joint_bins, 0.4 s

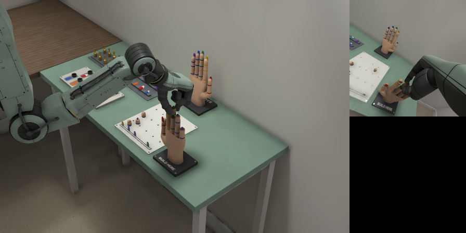R joints 8 0 120 13 -84 -16, 547 3 212, 1 2 -100, 98 20 1, 2, tips 19 41 148, 21 71 150, 8 54 76, -14 51 67. Torso joints 760. Base. Camera 75 -1067 1066, 32 73 -60, 91 -41 0

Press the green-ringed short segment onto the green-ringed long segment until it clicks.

128 127 125 128 132 127 0 128 128 128 128 128 128 128 128 128 128 128 128 128 128 128 128
